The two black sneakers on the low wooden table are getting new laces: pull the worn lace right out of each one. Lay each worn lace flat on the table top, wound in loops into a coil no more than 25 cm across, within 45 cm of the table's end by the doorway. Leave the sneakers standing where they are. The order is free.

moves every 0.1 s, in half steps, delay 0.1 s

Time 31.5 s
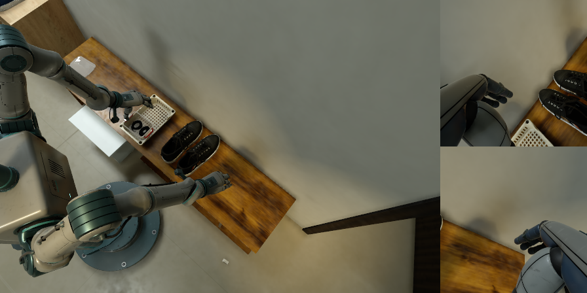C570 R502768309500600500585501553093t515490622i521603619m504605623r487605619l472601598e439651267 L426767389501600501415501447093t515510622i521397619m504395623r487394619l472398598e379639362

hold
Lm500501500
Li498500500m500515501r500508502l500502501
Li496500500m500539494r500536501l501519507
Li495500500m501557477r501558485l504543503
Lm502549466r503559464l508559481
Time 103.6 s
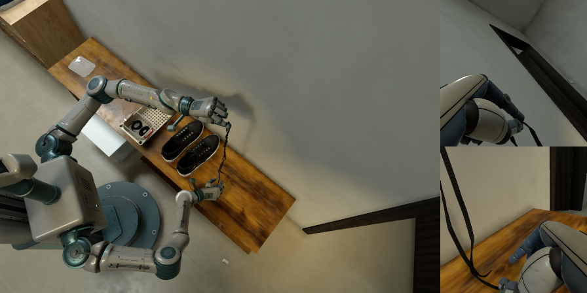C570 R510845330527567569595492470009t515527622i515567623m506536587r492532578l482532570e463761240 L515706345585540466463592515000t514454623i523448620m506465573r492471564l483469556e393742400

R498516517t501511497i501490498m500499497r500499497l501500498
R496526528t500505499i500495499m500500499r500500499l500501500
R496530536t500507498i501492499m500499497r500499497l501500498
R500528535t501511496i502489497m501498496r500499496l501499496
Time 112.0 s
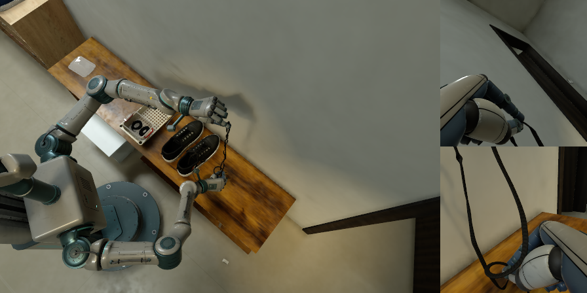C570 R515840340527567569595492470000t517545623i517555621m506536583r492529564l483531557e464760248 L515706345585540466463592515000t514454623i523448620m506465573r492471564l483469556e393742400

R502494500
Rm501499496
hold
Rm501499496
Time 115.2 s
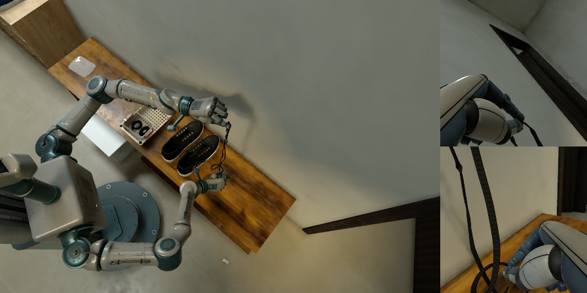C570 R515839340527567569595492470000t517545623i517555621m506536575r492529564l483531557e464759247 L515706345585540466463592515000t514454623i523448620m506465573r492471564l483469556e393742400

R516476482490500492500
R528456469484498485500 L500502500500500502500
R538438459481496482500 L500504500
R544428449477496479500m500498498 L496514499501498504500
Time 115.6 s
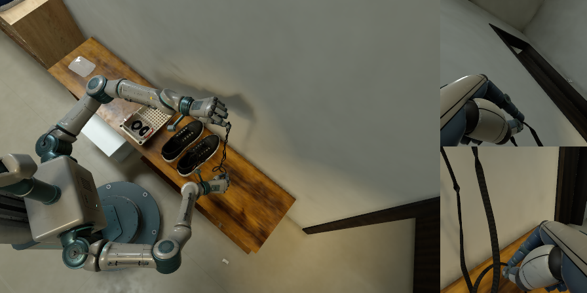C570 R520832334532570563594482473000t517545623i517555621m507536575r492529564l483531557e463754245 L515707345585541466462591515000t514454623i523448620m506465573r492471564l483469556e393742400

R545426447474496477500 L493528497502498508500
R548426448474498475500m500499497 L491538498502496510500
R548426448474498475500m501499497e487460468 L491546498505496513500
R549424446474496475500e484462465 L491550496505496515500
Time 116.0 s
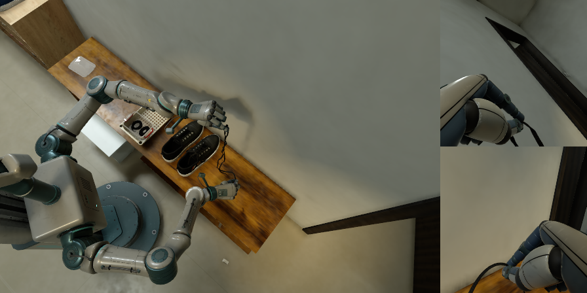C570 R529818324542574552591463479000t517545623i517555621m506535574r492529564l483531557e461742238 L513712345583545468458589516000t514454623i523448620m506465573r492471564l483469556e392745401

R547426446474496477500e483462469 L489548496503496514500
R547426446474498475500 L489550496503494514500
R548428448474498475500 L489548496503494514500
R549426446474496475500 L491550496505496515500
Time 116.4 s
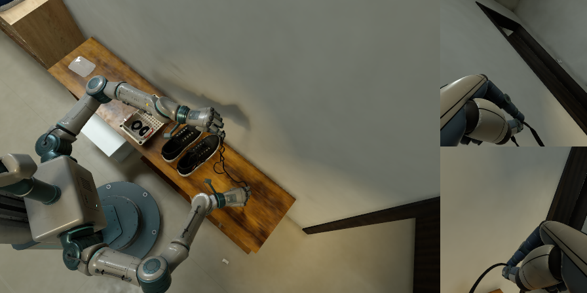C570 R542799310556574537581442493000t517545623i517555621m507535574r492529564l483531557e457734231 L511725344579556474447583516000t514454623i523448620m506465573r492471564l483469556e390747403

R547426446476496477500 L491550496505496515500
R547424446476498477500 L489550496505494513500
R546424449476498475500 L489550496503494514500
R535422455480498476500e481488471 L491548498504496516500
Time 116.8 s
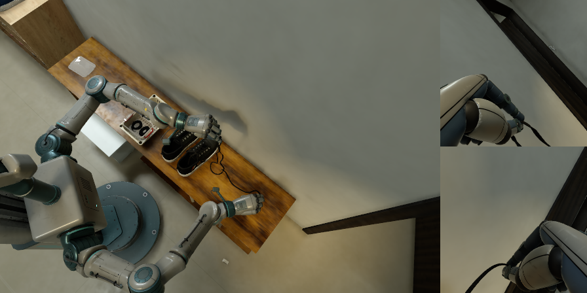C570 R552783297568569525569428507000t517545623i517555621m507535574r492529564l483531557e453728226 L508736344574564479438577517000t514454623i523448620m506465573r492471564l483469556e389749404

R522414460487498478500 L491550496505496515500
R507406470495500479500 L491548496505496513500
R495400479501500479500 L489550496503494514500e498510502
R490398482504500481500 L489550498503494514500e498510502
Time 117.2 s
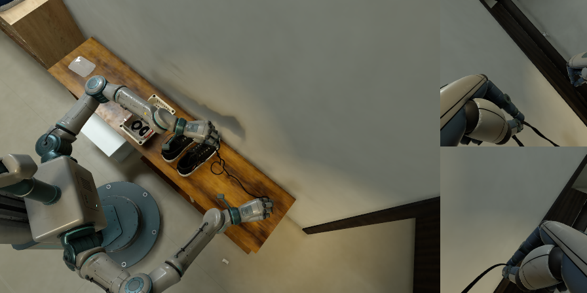C570 R557763289579558520556419514000t517545623i517555621m507535574r492529564l483531557e449725219 L506747343567572483430569517000t514454623i523448620m506465573r492471564l483469556e388750405

R488398484506500480500 L491548496503496514500e502508500
R488396484506500480500 L491548496505496513500e502508500
R488396482506498482500 L491544496505496513500
R488396482506498480500 L493532497502496510500
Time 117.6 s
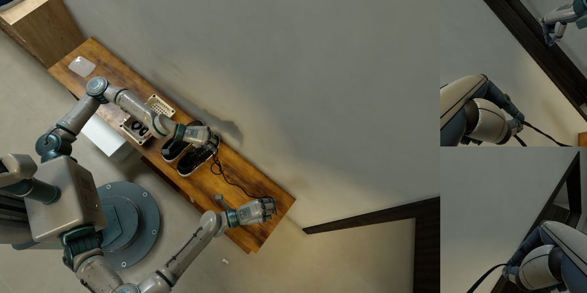C570 R554739286586545522544411511000t517545623i517555621m507535574r492529564l483531557e443721213 L504758343560579488422561516000t514454623i523448620m506465573r492471564l483469556e388752405

R488396482506500480500e481496480 L498520498501498506500
R488398482506500480500 L500510500501500504500
R488398484504500481500 L500502500
R488396484506500480500
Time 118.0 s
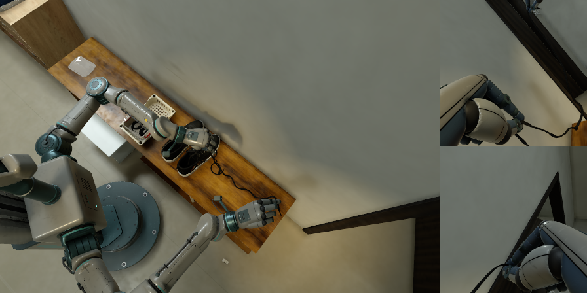C570 R552716282592531524530405508000t517545623i517555621m507535574r492529564l483531557e438720209 L503762342556582489420557516000t514454623i523448620m506465573r492471564l483469556e388753405

R488394482506500480500
R488398482506500480500 L500500500
R488396484506500480500e494494499
R488396484506500480500
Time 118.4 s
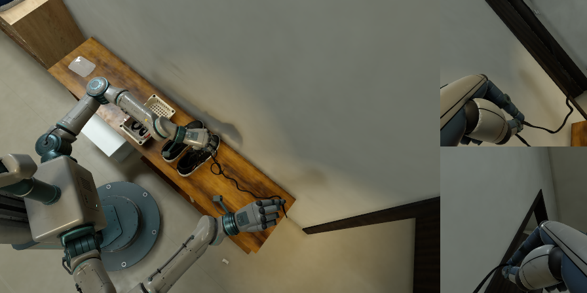C570 R549693278595516525516401504000t517545623i517555621m507535574r492529564l483531557e435717208 L503762342556582489420557516000t514454623i523448620m506465573r492471564l483469556e388752405

R488400482504500481500
R488400484504500481500
R491410486504500483500
R493432489505500487500
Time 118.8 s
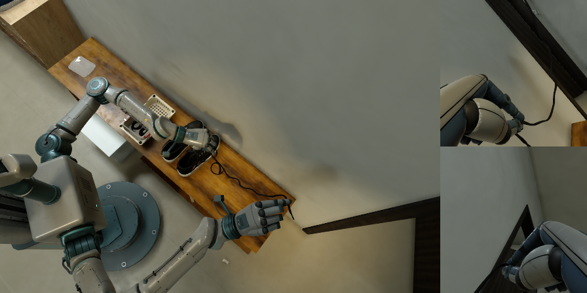C570 R547670275597502525502400501000t517545623i517555621m507535574r492529564l483531557e434714210 L503762342556582489420557516000t514454623i523448620m506465573r492471564l483469556e388752405

R494458493504498491500
R497480497
R500494498
hold
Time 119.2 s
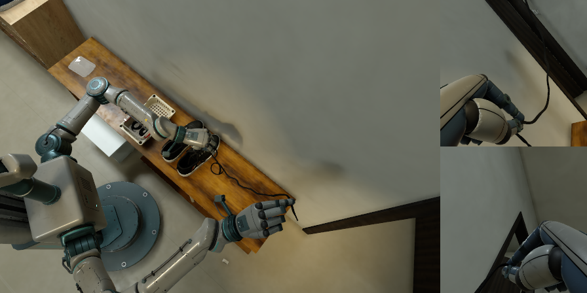C570 R546661274596496526497400499000t517545623i517555621m507535574r492529564l483531557e435713212 L503762342556582489420557516000t514454623i523448620m506465573r492471564l483469556e388752405

hold
hold
hold
hold
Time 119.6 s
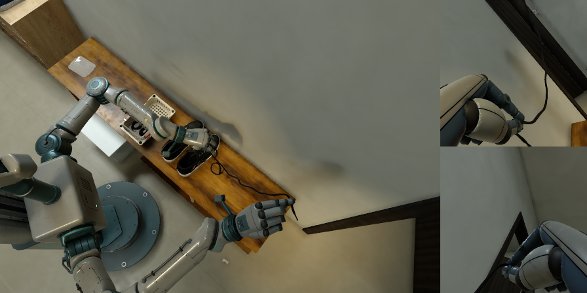C570 R546661274596496526496400499000t517545623i517555621m507535574r492529564l483531557e435713212 L503762342556582489420557516000t514454623i523448620m506465573r492471564l483469556e388752405

hold
hold
hold
hold
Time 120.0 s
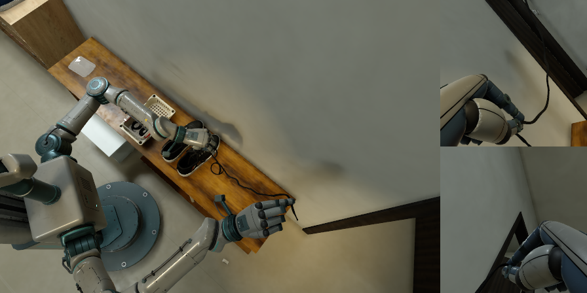C570 R546661274596496526496400499000t517545623i517555621m507535574r492529564l483531557e435713212 L503762342556582489420557516000t514454623i523448620m506465573r492471564l483469556e388752405

hold
hold
hold
hold
hold
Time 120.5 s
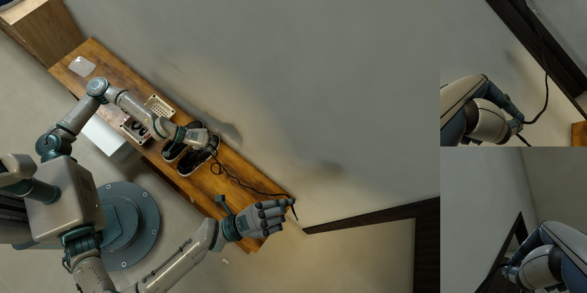C570 R546662274596496526496400499000t517545623i517555621m507535574r492529564l483531557e435713212 L503762342556582489420557516000t514454623i523448620m506465573r492471564l483469556e388752405

hold
hold
Lt503483492i497512495m501501499r499500500l500500502
Lt502498497i496503499m500501505r500500504l500499504
